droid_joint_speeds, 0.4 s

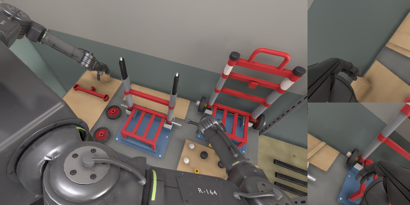R joints 61 57 -100 96 35 -31 64, 510 -255 194, -5 9 -99, 99 15 -3, 54, tips 13 6 104, 20 72 105, 5 72 105, -8 34 56, -18 33 50. L joints 70 62 -120 98 24 -45 88, 442 378 155, -16 13 -98, -97 -22 13, 60, tips 12 -3 104, 20 -76 106, 6 -76 105, -9 -34 55, -18 -33 50. Torso joints 890. Base. Camera 110 -309 890, 43 36 -83, 65 -76 0

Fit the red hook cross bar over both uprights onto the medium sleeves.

[0.00, 0.00, 0.00, -0.01, 0.00, 0.00, 0.00, 0.33, 0.000, 0.000, 0.000, 0.000, 0.000, 0.000, 0.000, 0.000, 0.000, 0.000, 0.000, 0.000, 0.000, 0.000, 0.000, -0.40, -0.11, -0.06, -0.35, -0.43, -0.01, 0.53, 0.26, 0.000, 0.000, 0.000, 0.000, 0.000, 0.000, 0.000, 0.000, 0.000, 0.000, 0.000, 0.000, 0.000, 0.000, 0.000, 0.002, 0.000, 0.000, 0.000]
